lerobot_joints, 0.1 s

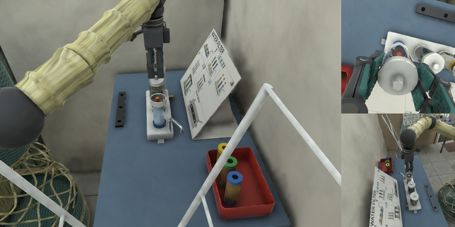R joints 113 20 92 86 -68 -101 -119, 736 61 281, 0 0 -100, -13 99 0, 56. Torso joints 442. Camera 870 -713 721, -9 77 -63, 100 9 -3
{"j1.pos": 113.3, "j2.pos": 19.7, "j3.pos": 91.6, "j4.pos": 85.7, "j5.pos": -68.5, "j6.pos": -100.6, "j7.pos": -118.9, "grip.pos": 50, "t1.pos": 442.3}

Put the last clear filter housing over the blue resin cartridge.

{"j1.pos": 109.9, "j2.pos": 20.3, "j3.pos": 93.2, "j4.pos": 87.6, "j5.pos": -71.3, "j6.pos": -100.4, "j7.pos": -142.6, "grip.pos": 38, "t1.pos": 441.6}
